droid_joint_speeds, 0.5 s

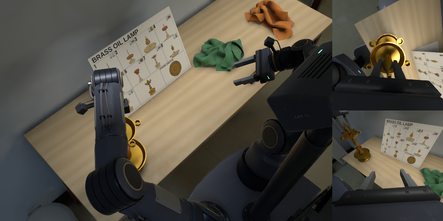R joints 26 -24 -17 133 41 56 73, 313 -279 289, 65 50 -57, 61 -79 0, 71. L joints 9 24 37 91 -32 81 -83, 449 150 278, 0 0 -100, 88 -47 0, 31. Torso joints 498. Base. Camera -48 428 1199, 39 -39 -84, -70 -71 0

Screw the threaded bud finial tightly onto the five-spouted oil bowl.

[0.00, 0.00, 0.00, 0.00, 0.00, 0.00, 0.00, 0.36, 0.23, 0.09, 0.35, 0.00, -0.15, 0.08, -1.74, 1.00, 0.000, 0.000, 0.000, 0.000]
